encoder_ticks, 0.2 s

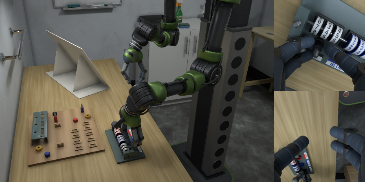R joints -42 -13 129 -23 -81 -131, 361 0 150, 2 20 -98, -99 11 0, 31, tips 0 -24 146, 12 23 147, -12 24 147. L joints 18 5 93 36 -96 94, 496 297 41, -1 7 -100, 29 -95 -7, 15, tips 0 16 146, 12 -16 147, -12 -15 146. Torso joints 666. Base. Camera 811 1077 710, -35 -81 -47, -92 39 1
1571,1895,3518,1791,1131,559,31,0,-24,146,12,23,147,-12,24,147,2252,2107,3106,2462,950,3113,15,0,16,146,12,-16,147,-12,-15,146,666,0,0,2048

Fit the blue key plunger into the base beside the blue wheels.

1571,1895,3518,1791,1131,559,31,0,-25,146,12,23,147,-12,24,146,2255,2107,3112,2462,944,3115,16,0,17,146,12,-17,147,-12,-17,146,666,0,0,2048
